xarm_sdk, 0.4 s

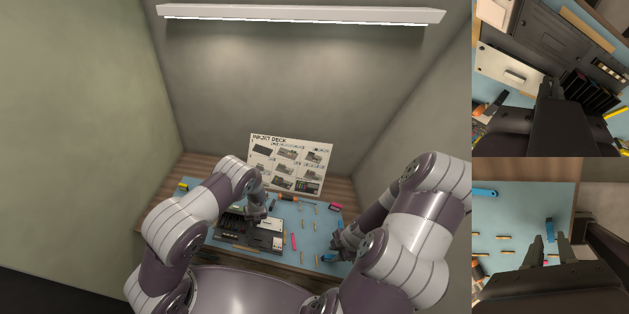R 305 -325 98, 0 0 -100, -99 -16 0, 30. L 392 0 52, 0 1 -100, -30 95 1, 7. Base. Camera 22 13 839, 70 13 -70, 18 -98 0
right.set_servo_cartesian([304.5, -325.1, 98.2, 179.9, 0.1, -80.8])
right.set_gripper_position(268)
left.set_servo_cartesian([391.8, -0.1, 52.0, 179.6, -0.1, -162.5])
left.set_gripper_position(66)
base.move(0.0, 0.0, 0.0)

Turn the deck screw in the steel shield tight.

right.set_servo_cartesian([304.7, -325.0, 98.2, 179.9, 0.1, -80.8])
left.set_servo_cartesian([392.6, -0.1, 51.3, 179.8, -0.5, -196.3])
left.set_gripper_position(0)
base.move(0.1, 0.0, 0.0)
